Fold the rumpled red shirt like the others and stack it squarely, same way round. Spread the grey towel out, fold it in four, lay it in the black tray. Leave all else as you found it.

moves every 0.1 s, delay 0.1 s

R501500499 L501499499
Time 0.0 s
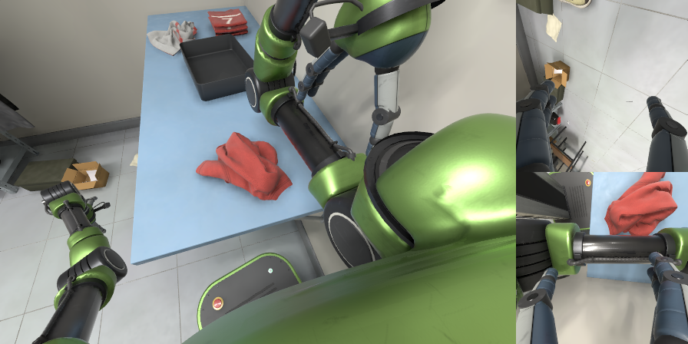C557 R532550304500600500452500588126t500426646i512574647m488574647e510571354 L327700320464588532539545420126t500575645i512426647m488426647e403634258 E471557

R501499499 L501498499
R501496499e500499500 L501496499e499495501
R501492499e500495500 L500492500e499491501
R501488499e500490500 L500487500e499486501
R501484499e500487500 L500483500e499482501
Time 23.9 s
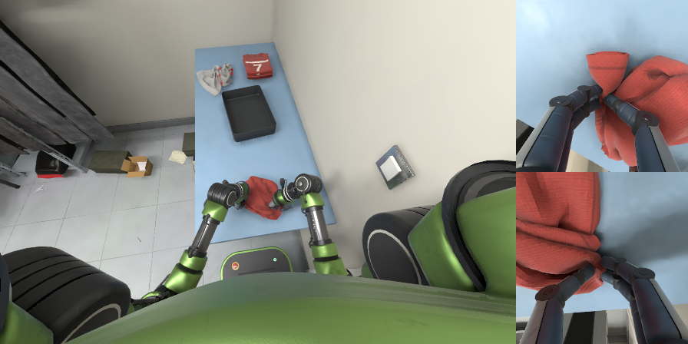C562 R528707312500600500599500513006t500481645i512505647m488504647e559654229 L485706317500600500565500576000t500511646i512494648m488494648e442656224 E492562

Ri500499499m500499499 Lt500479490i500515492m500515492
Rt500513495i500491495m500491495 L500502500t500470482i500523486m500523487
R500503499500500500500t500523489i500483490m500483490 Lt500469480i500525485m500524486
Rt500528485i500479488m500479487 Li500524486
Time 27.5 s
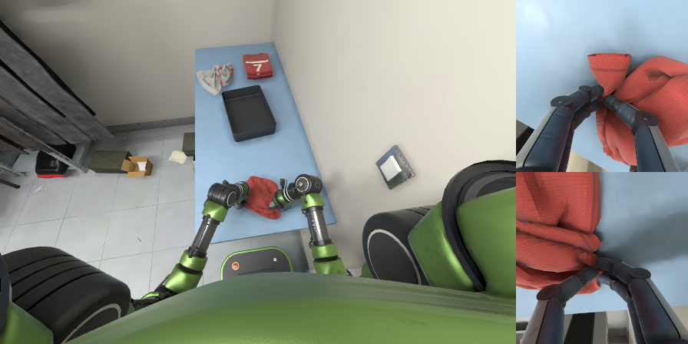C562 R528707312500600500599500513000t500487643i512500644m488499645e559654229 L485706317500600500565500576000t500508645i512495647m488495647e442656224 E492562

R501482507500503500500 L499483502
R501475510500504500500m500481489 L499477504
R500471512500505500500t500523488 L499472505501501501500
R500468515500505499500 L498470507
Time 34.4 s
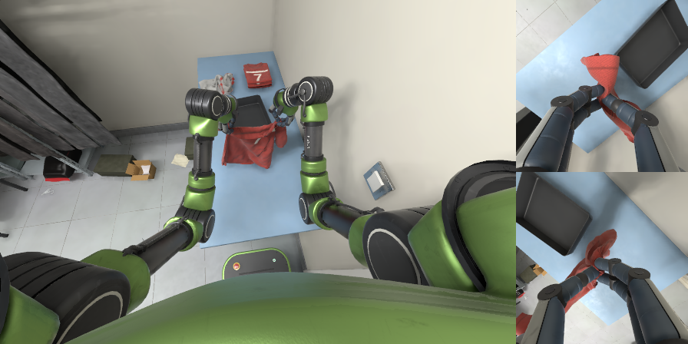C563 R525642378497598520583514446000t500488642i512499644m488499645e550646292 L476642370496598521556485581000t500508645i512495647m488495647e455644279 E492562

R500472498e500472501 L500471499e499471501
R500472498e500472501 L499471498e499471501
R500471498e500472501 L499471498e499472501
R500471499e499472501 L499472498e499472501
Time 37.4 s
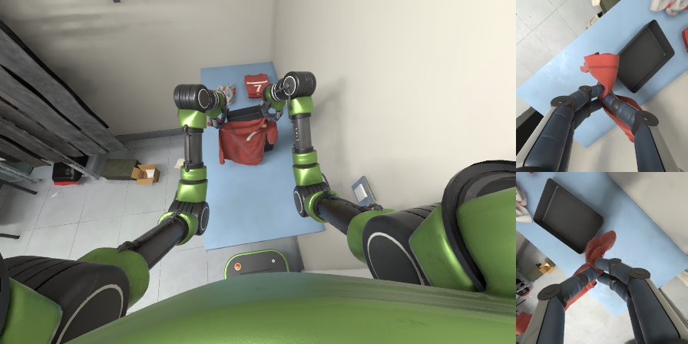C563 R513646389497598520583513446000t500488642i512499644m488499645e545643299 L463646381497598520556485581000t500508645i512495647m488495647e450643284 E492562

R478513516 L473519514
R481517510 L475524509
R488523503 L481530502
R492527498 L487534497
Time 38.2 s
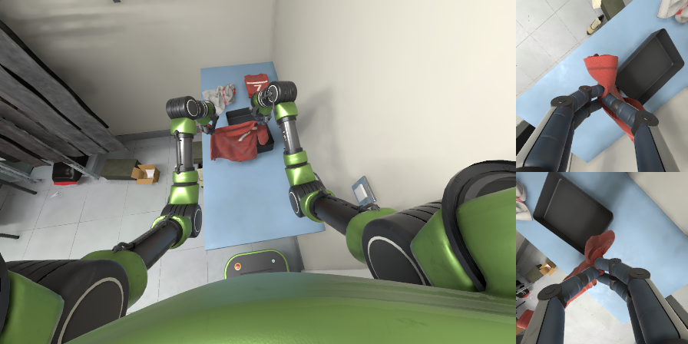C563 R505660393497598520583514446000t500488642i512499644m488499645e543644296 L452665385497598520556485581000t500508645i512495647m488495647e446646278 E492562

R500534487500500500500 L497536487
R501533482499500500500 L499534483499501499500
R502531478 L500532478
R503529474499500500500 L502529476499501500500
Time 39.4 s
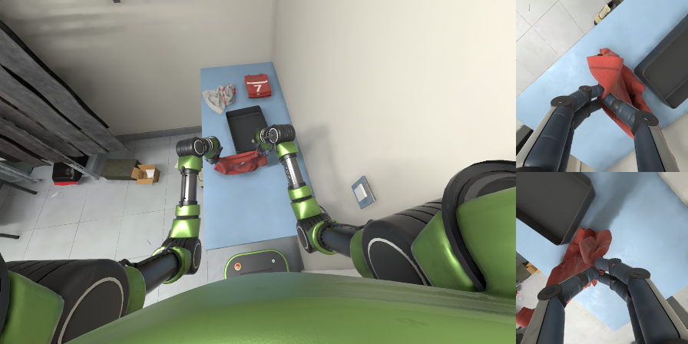C563 R507688371498599517583511446000t500488642i512499644m488499645e550655270 L454692364498599517558487581000t500508645i512495647m488495647e446655254 E492562

R506522467 L506519469499501500500
R506522467498500500500 L506519469499501500500
R506522467 L506520469
R506522468 L506520470498501500500
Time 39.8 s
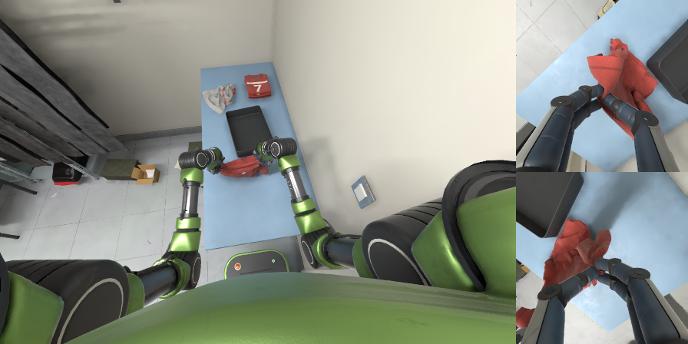C563 R509695362498599516583511445000t500488642i512499644m488499645e552656263 L455698355498599516559489580000t500508645i512495647m488495647e446656247 E492562

R505523468499500499500 L506521470
R505524469498500499500 L505522471498501500500
R505524469 L505522471498501500500
R505525470498500500500 L504523472
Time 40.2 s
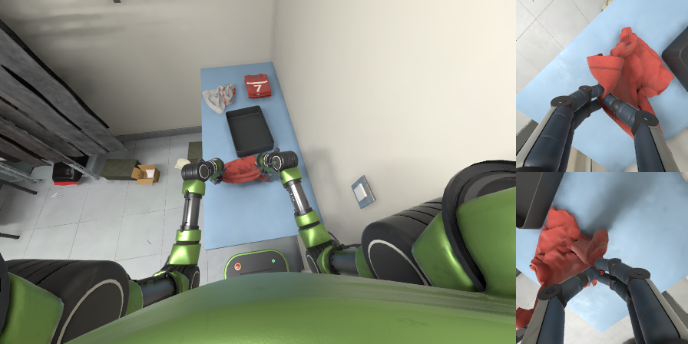C563 R511703351498599514583509445000t500488642i512499644m488499645e556657251 L457706345498599514559490580000t500508645i512495647m488495647e446657236 E492562

R505525470498499500500 L504523472498500499500
R505526471498499500500 L504523472498500499500
R504526471498499500500 L504523472
R504526470497499500500 L504523472498500500500
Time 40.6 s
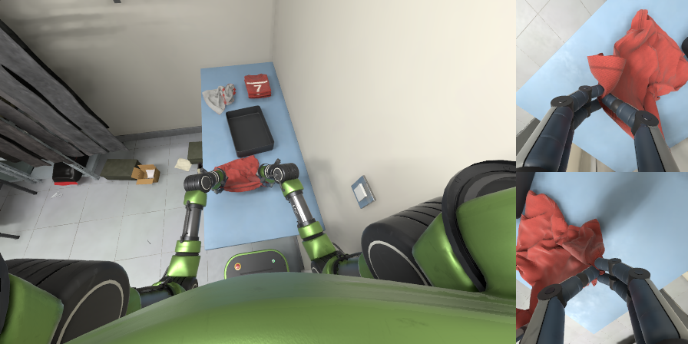C563 R513712342499599511584507446000t500488642i512499644m488499645e559657244 L459713336499599511560492580000t500508645i512495647m488495647e446657229 E492562

R504526470 L504523473498500500500
R505526470498499499500 L505523472497500500500
R505525470498499499500 L505522473
R505524470498499499500 L505522471497500499500
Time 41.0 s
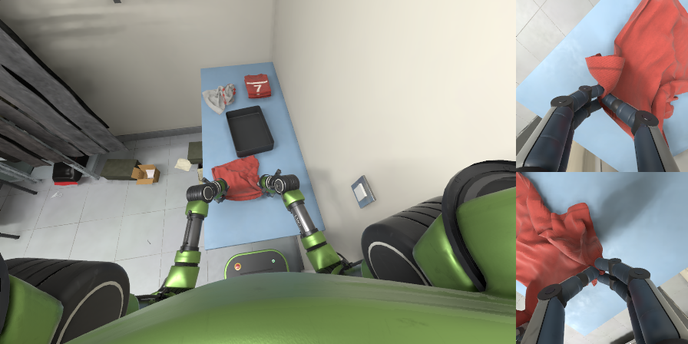C563 R514720332499600509584506446000t500488642i512499644m488499645e561656237 L460721328499600509560494580000t500508645i512495647m488495647e446656222 E492562

R505524468497499500500 L504522472
R505524468 L504522471498500499500
R504523467497499500500 L504521471498500500500
R504522467 L504521470497500500500
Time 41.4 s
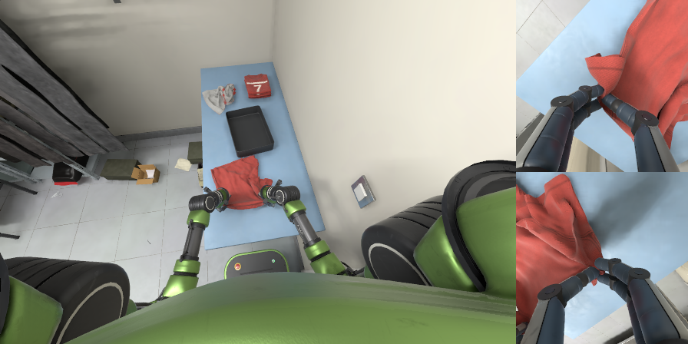C563 R515728323499600506585504447000t500488642i512499644m488499645e564655231 L461728319500600506559495580000t500508645i512495647m488495647e445655216 E492562

R504521467498498499500 L505520470
R505520466498497499500 L504520470497500500500
R504519466497497500500 L505519470
R504518466497497500500 L504518470498500499500
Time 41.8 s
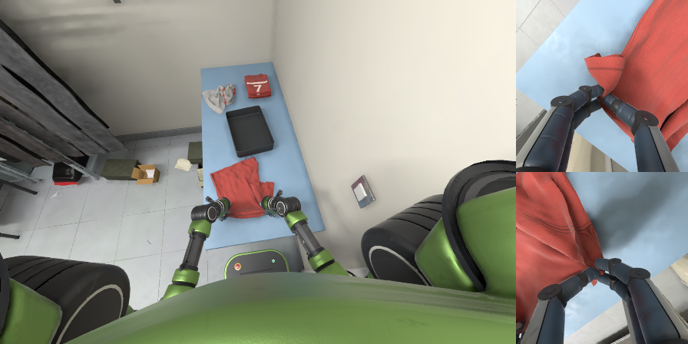C563 R517735312500600504586502449000t500488642i512499644m488499645e568653226 L463735310500600503559498580000t500508645i512495647m488495647e444654211 E492562

R503516469 L504516473498500499500
R503514472498498500500 L503514476498500499500
R503511479 L503511482
R502508484498499500500 L502508486
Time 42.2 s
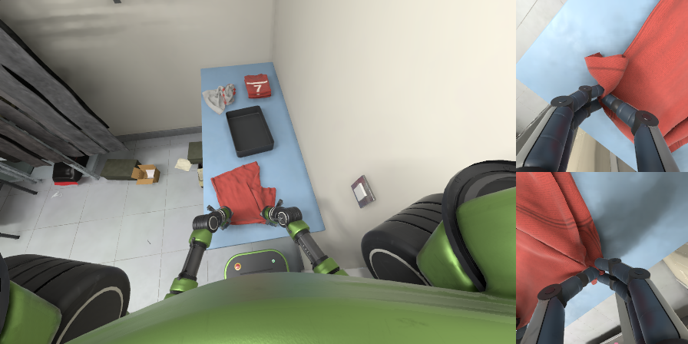C562 R518740302500600501587501451000t500488642i512499644m488499645e571651223 L464740301500600501559499580000t500508645i512495647m488495647e442652207 E492562

R501504491 L502505492499500500500
L501502496
hold
R500500499
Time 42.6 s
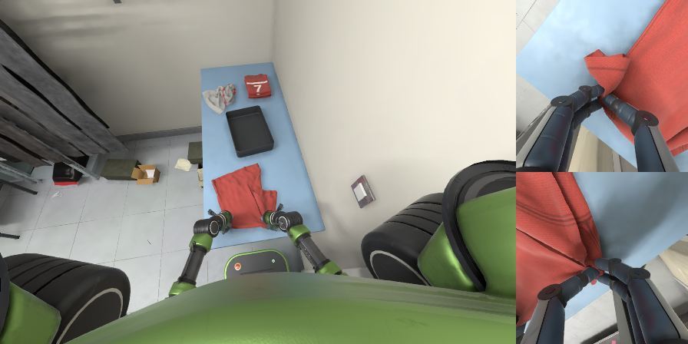C562 R518742299500600500588500452000t500488642i512499644m488499645e572651222 L465742299500600500559500580000t500508645i512495647m488495647e442652206 E492562

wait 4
R501500500
hold
L500500500
R500500500
hold
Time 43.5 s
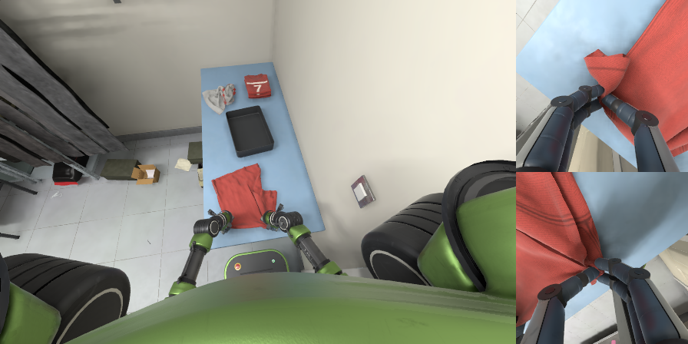C562 R518742299500600500588500452000t500488642i512499644m488499645e572651222 L465742299501600500559500580000t500508645i512495647m488495647e442652206 E492562

hold
R500503500t500520490i500487492m500485491
R500506500t500507497i500502498m500501497
Rt500491502i500520502m500520501
Rt500485503i500524502m500523501
Rt500482504i500525503m500525502
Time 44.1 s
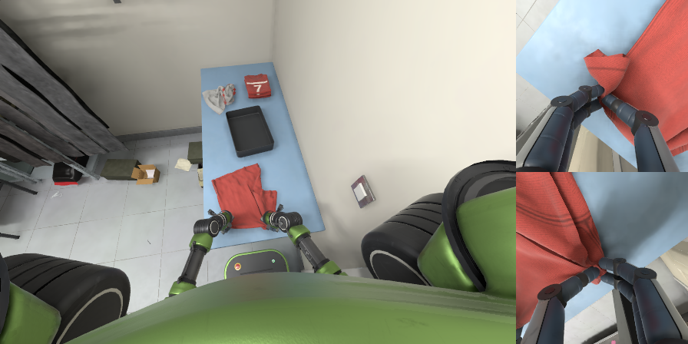C562 R518744299500600500588500452007t500485643i512509645m488509645e572651223 L465742299501600500559500580000t500508645i512495647m488495647e442652206 E492562

Rt500491502i500513501m500514501
Rm500506501
hold
Rm500499500
Rm500499500
R500500499
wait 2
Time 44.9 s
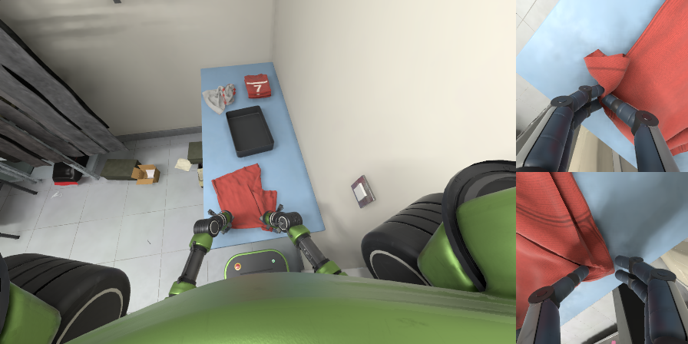C562 R518744299500600500588500452037t500472646i512527646m488526647e572651223 L465742299501600500559500580000t500508645i512495647m488495647e442652206 E492562

R500495499501499500500
R501490499501498500500
R501482499500497500500
R503476499500495500500
R505469501500493500500
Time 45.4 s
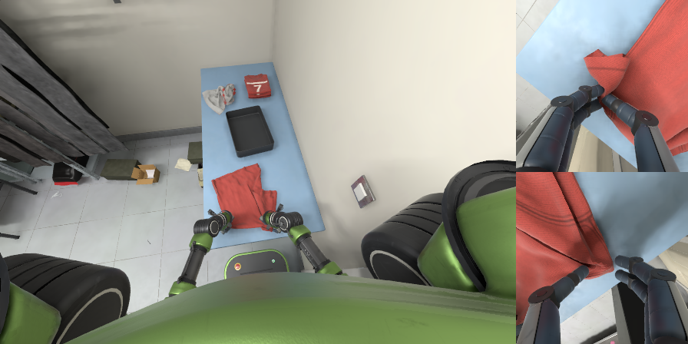C562 R518740299500600500589500454037t500472646i512527646m488526647e572650221 L465742299500600500559500580000t500508645i512495647m488495647e442652206 E492562

R508465502500491500500
R511465506500489500500
R515468509500487500500
R520471514500486499500
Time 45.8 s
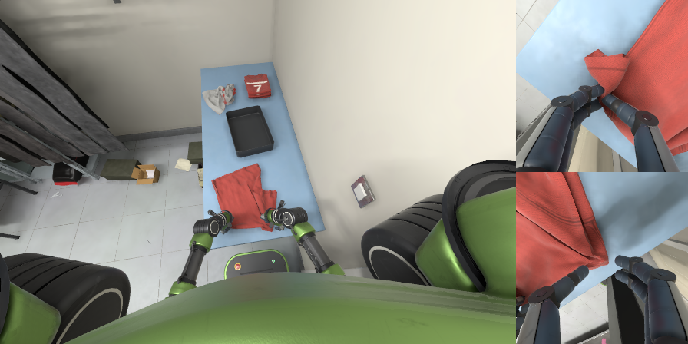C562 R521731300500600500592500461037t500472646i512527646m488526647e571649218 L465742299500600500559500580000t500508645i512495647m488495647e442652206 E492562

R523474518500486499500
R527477522500487499500
R529480525500487500500
R530484527500488500500
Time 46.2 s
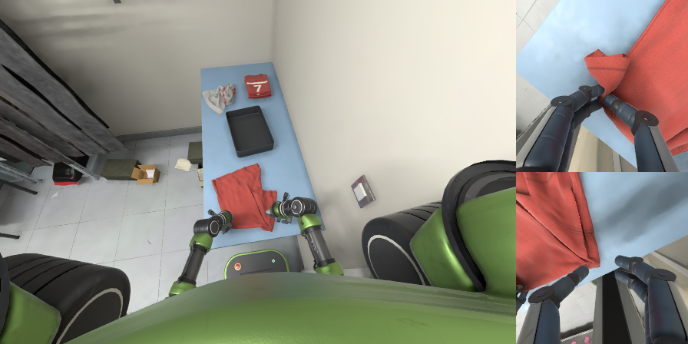C562 R529721306500600501597500478037t500472646i512527646m488526647e561651219 L465742299501600500559500580000t500508645i512495647m488495647e442652206 E492562

R531487528499489500500
R532490529499490499500
R531492529499491499500
R529494526500492499500
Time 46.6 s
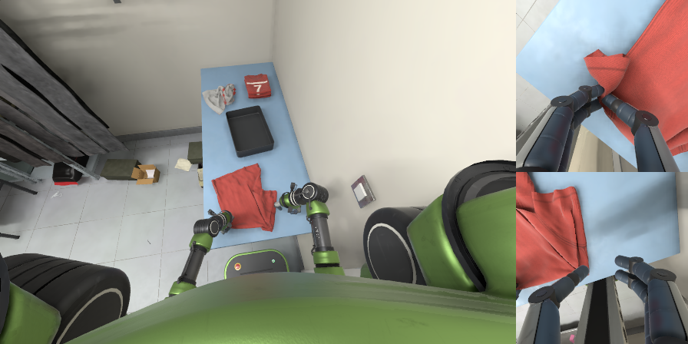C562 R539717315500600501599500490037t500472646i512527646m488526647e555654229 L465742299501600500559500580000t500508645i512495647m488495647e442652206 E492562

R525496523500493499500
R520498517500494500500
R514498513
R509499507
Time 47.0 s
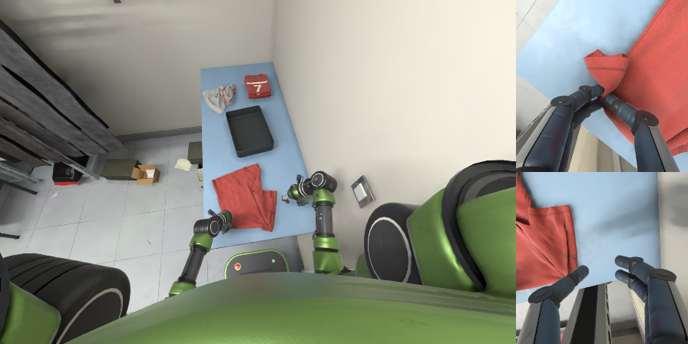C563 R546716322500600500600500498037t500472646i512527646m488526647e554656237 L465742298501600500559500580000t500508645i512495647m488495647e442652206 E492562

R504499503500499499500
hold
hold
hold
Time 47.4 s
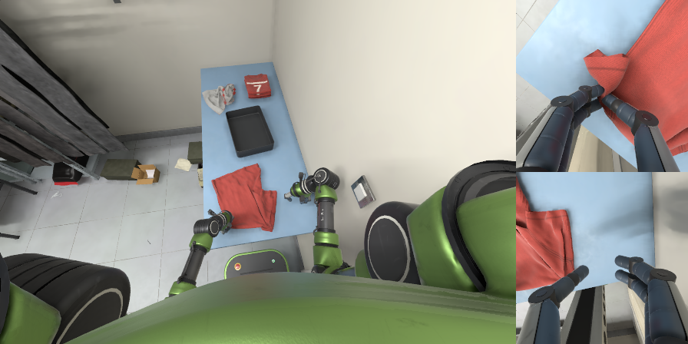C563 R548716324500600500600500499037t500472646i512527646m488526647e554656238 L465742298500600500559500580000t500508645i512495647m488495647e442652206 E492562

R497501499t500502500m500499500
R493502498500501500500t500509498i500494499m500494499
R487505496t500504500i500497500m500497500
R482507494500502500500t500508498i500494499m500494499
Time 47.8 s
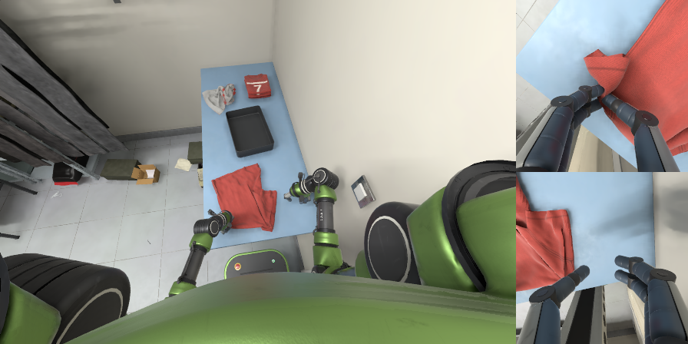C563 R547716324501600500600499499029t500477645i512524646m488523646e554656238 L465742298500600500559500580000t500508645i512495647m488495647e442652206 E492562

R476511492500502500500t500516494i500487496m500487496
R473513491500503501500t500498501i500499501m500500501
R471516490500503501500
R471519490500503501500t500490503i500506502
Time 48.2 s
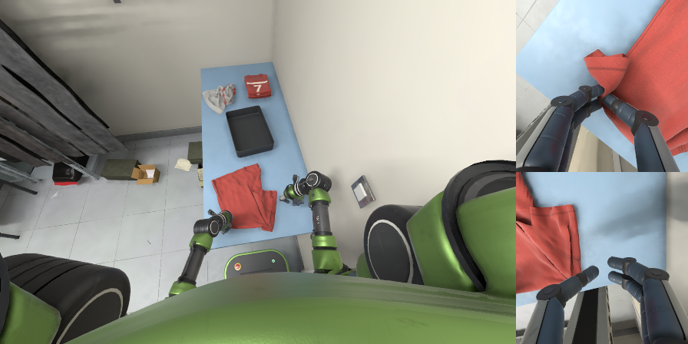C563 R539720322501600500600499496017t500484644i512518645m488517646e556656235 L465742299500600500559500580000t500508645i512495647m488495647e442652206 E492562

R473522491501503500500
R475525492501504500500m500501500
R480527493501504500500
R484530495500504501500
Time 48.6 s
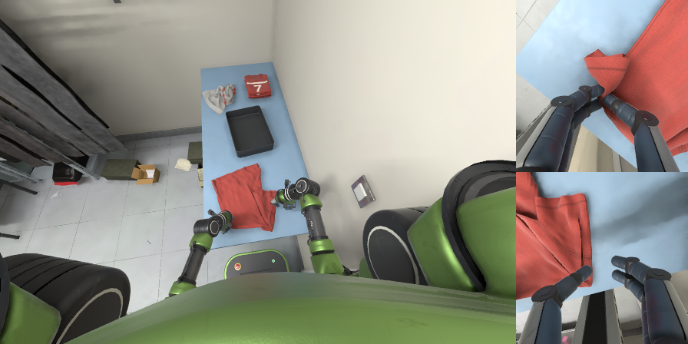C563 R531727319501600500600499492028t500477645i512522646m488521647e558655233 L465742299500600500559500580000t500508645i512495647m488495647e442652206 E492562

R490532496500503501500
R494534498500503501500
R498532499
R499528499
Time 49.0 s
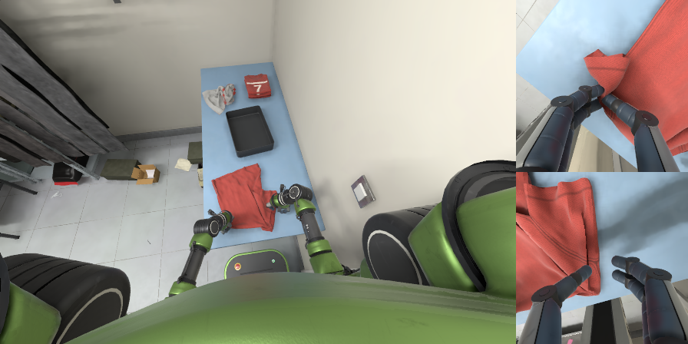C562 R527736318500600500599500489028t500477645i512522646m488522647e559656235 L465742299501600500559500580000t500508645i512495647m488495647e442652206 E492562

R500521500
R500515500
R500509499
hold
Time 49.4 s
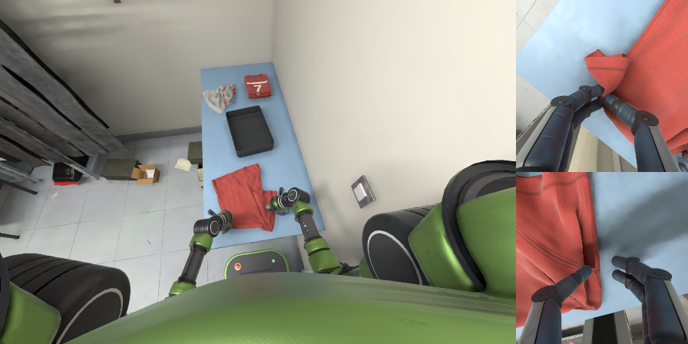C563 R527745318500600500599500488028t500477645i512522646m488522647e558656237 L465742298501600500559500580000t500508645i512495647m488495647e442652206 E492562

hold
hold
hold
R500501500
R500502500
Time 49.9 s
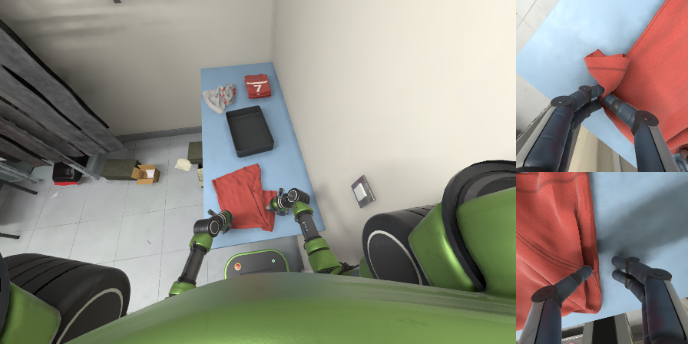C563 R527745318500600500599500488028t500477645i512522646m488522647e558656238 L465742299501600500559500580000t500508645i512495647m488495647e442652206 E492562

R500502500
R500503499
hold
R500503499
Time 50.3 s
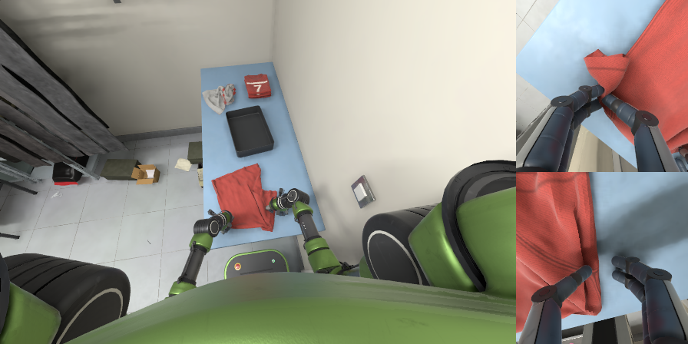C563 R527746318500600500599500488028t500477645i512522646m488522647e558656238 L465742299501600500559500580000t500508645i512495647m488495647e442652206 E492562

hold
R500503500
R501503500
hold
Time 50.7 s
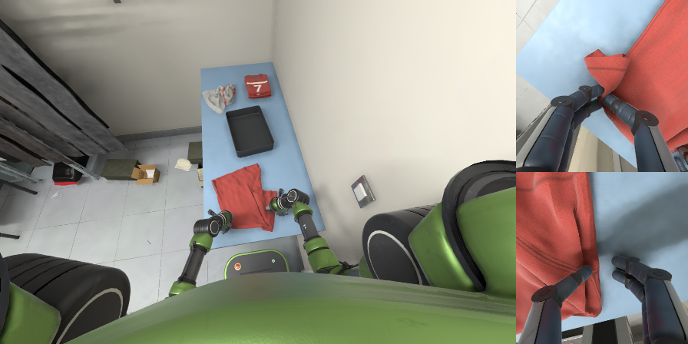C562 R527747318500600500599500488027t500477645i512522646m488522647e558656238 L465742299501600500559500580000t500508645i512495647m488495647e442652206 E492562

R501503499
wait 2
Rt500503501i500496500m500495500
Ri500495500m500494500
R501502499t500504500
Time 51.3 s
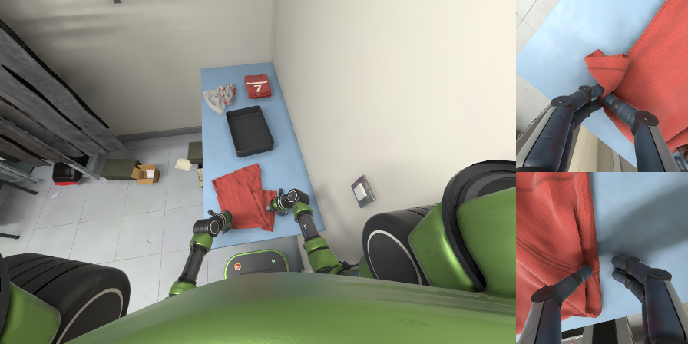C562 R527747318499600500599501488025t500478645i512520646m488520647e558656239 L465742299501600500559500580000t500508645i512495647m488495647e442652206 E492562

Rt500504500i500495500m500494499
Rt500504500i500495500m500494500
Rt500504500i500495500m500495500
Rt500504501i500495500m500495500
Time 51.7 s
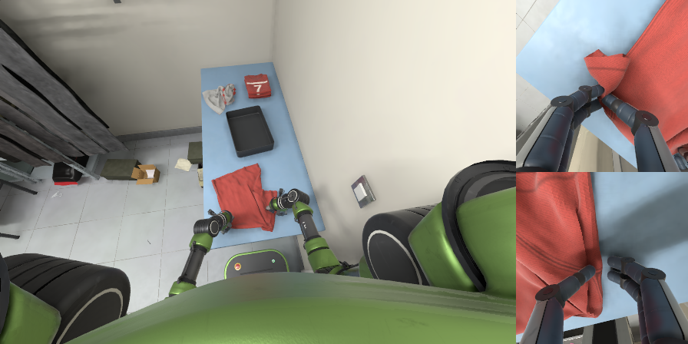C562 R527747318499600500599501488013t500483645i512514647m488513647e558656238 L465742299501600500559500580000t500508645i512495647m488495647e442652206 E492562

Rt500503501i500495500m500494500
Rt500504501i500495500m500495500
Rt500504500i500495500m500495500
Rt500505500i500495500m500494500
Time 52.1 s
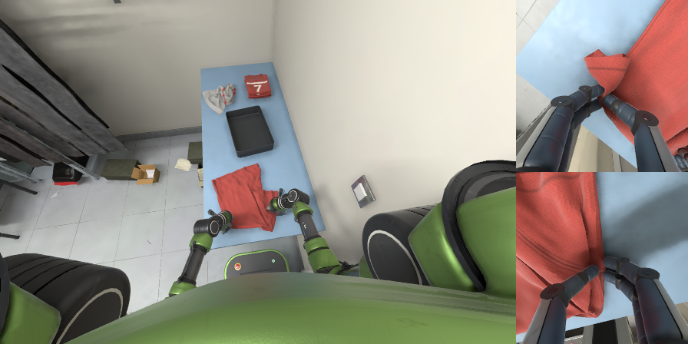C562 R527747318500600500599500488003t500488645i512509647m488507647e558656239 L465742299501600500559500580000t500508645i512495647m488495647e442652206 E492562

Rt500504500i500495500m500494500
Rt500504501i500494500
Rt500499500i500494499
Rt500510495i500490495m500489495
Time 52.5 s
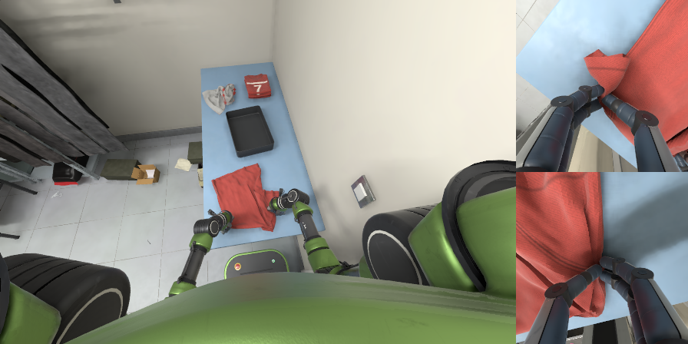C562 R527747318500600500599500488000t500492646i512504647m488503648e558656238 L465742299501600500559500580000t500508645i512495647m488495647e442652206 E492562

Rt500521488i500483490m500481489
R500502499t500529482i500478486m500475485
Rt500526484i500480488
Rt500523485m500478487
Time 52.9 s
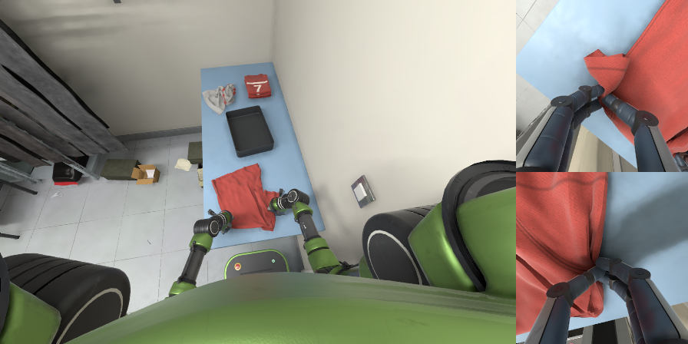C562 R527747318500600500599500488000t500497643i512500645m488499646e558656238 L465742299501600500559500580000t500508645i512495647m488495647e442652206 E492562

R500501500m500480487
R500502500
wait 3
R501499499 L500498500
R503496499500501500500 L501496500
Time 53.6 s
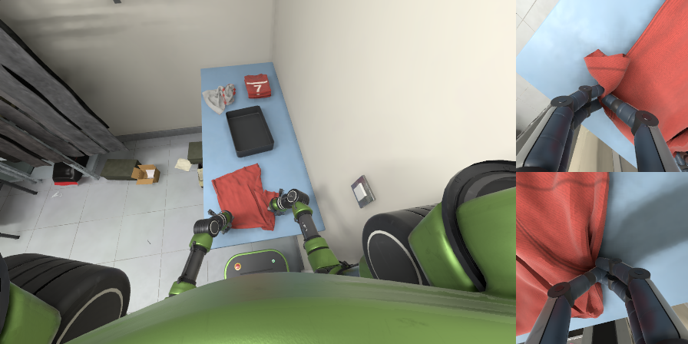C562 R527748318500600500599500488000t500498642i512500645m488497645e558656239 L465742299501600500559500580000t500508645i512495647m488495647e442652206 E492562

R505492498500502500500 L501492500
R507487497500504500500 L501490499
R509482497500505500500 L502486499500501500500
R511478496500506500500 L503484499
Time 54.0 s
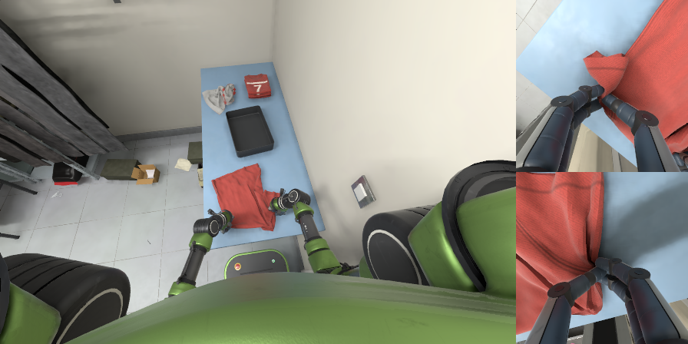C563 R529745317500600500599500486000t500498642i512499645m488497645e558656236 L465740298500600500559500580000t500508645i512495647m488495647e442652205 E492562

R512476497500506500500 L504482500
R512476497500506500500 L504482500500500501500
R512475497500506500500 L504482502
R512475498500506500500 L504482503
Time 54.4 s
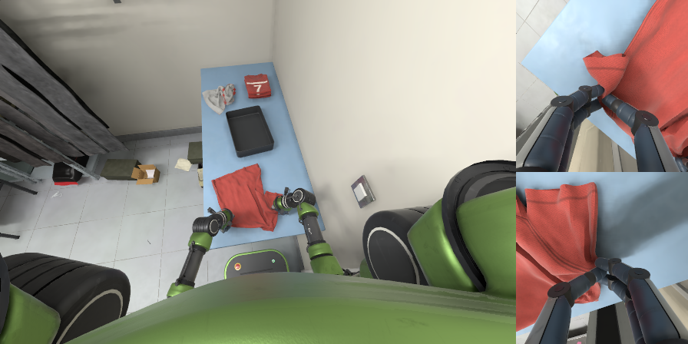C562 R532738317500600500598500479000t500498642i512499645m488497645e557655231 L466734299500600500560500580000t500508645i512495647m488495647e440651204 E492562

R513475497500507499500 L505482505
R513475498500507499500 L505481506
R513476497500507499500 L506481508
R512476498500507500500 L506481509
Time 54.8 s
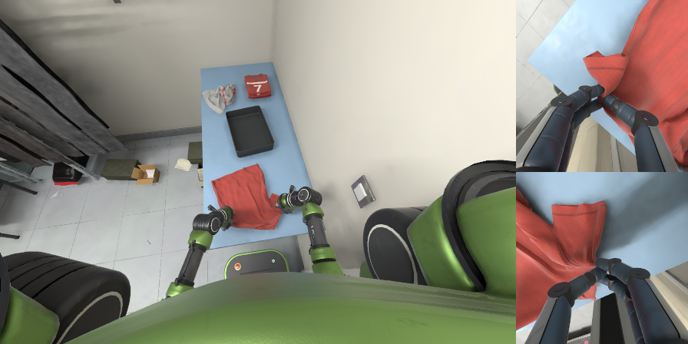C562 R536729316500600500596500472000t500498642i512499645m488497645e556654227 L467728300500600500560500580000t500508645i512495647m488495647e440652205 E492562

R512476499500507500500 L506482511
R512476499500506500500 L507482512
R511478499500506500500 L507483512
R510481499500505500500 L506485511
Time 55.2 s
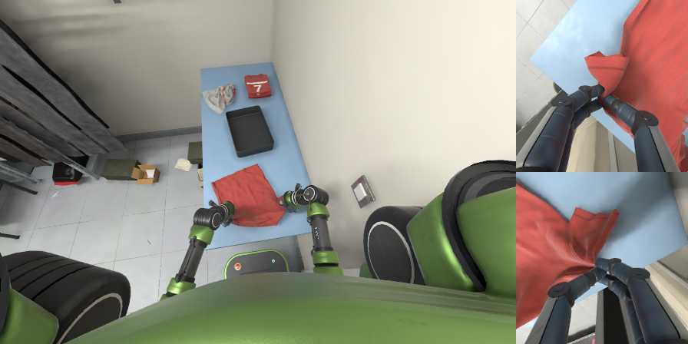C562 R540723316500600500594500465000t500498642i512499644m488497645e555653225 L469723303500600500560500580000t500508645i512495647m488495647e440652207 E492562

R508485499500504500500 L505488508
R506488499500503500500 L503492506
R504493499 L502495504
Rt500521486 L501497502
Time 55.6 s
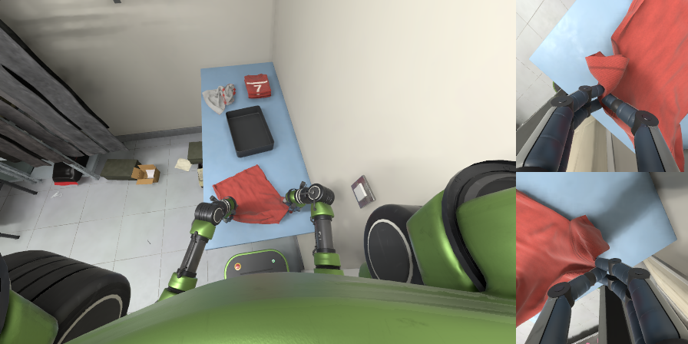C563 R543717316500600500592500461000t500498642i512499644m488497645e554653223 L471719307500600500560500580000t500508645i512495647m488495647e440653210 E492562

hold
Rm500481488
Rt500519489i500485491m500487491
hold
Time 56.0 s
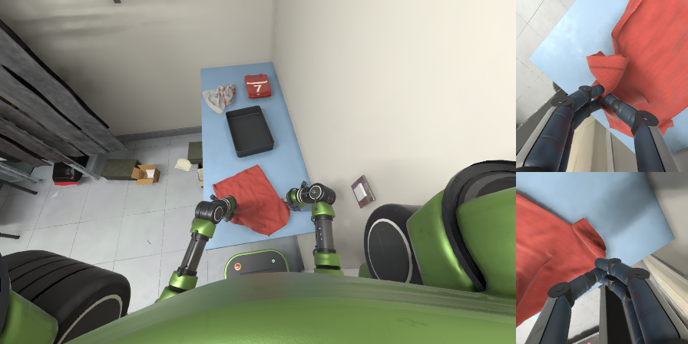C563 R543716316500600500592500460000t500499642i512499644m488497645e554653223 L471718307500600500560500580000t500508645i512495647m488495647e440653210 E492562

Rt500519488m500486490
Rt500515491i500487493m500488492
Rt500511494i500491495m500492495
Rt500505497i500496498m500496498
Rt500499500i500500499m500501500
Rt500495502i500503501m500504501 L500502498
L499504497500501500500
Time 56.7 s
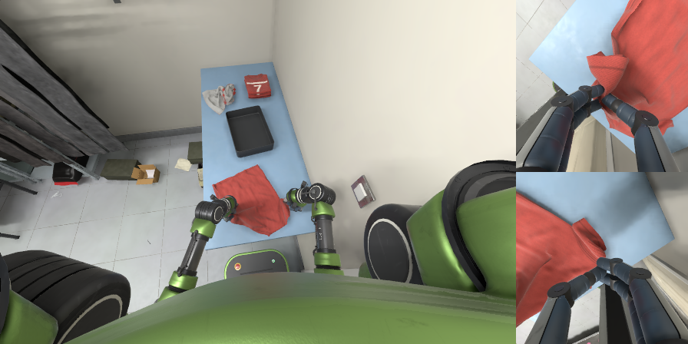C563 R543716316500600500592500460000t500497642i512502645m488501646e554653223 L471718307500600500560500580000t500508645i512495647m488495647e440653210 E492562

Rt500496501 L498509495
L497512493500502500500
L496517491500503499500
Rm500503501 L495522491
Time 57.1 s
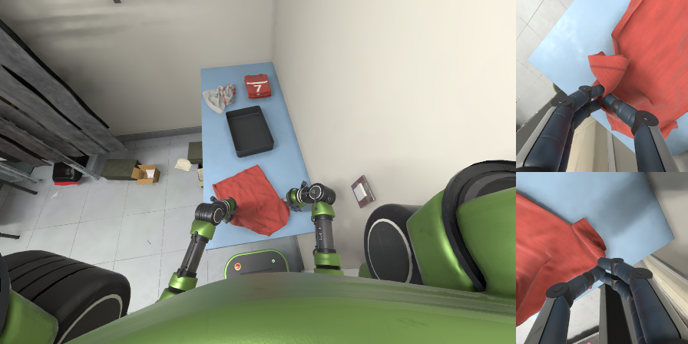C563 R543716316500600500592500460000t500496642i512502646m488502645e554653223 L470722306500600500561500579000t500508645i512495647m488495647e440653209 E492562

Rt500496501 L494525491501504500500
Ri500502501 L493527492501504500500
L493527494501505500500
L492527496500505500500
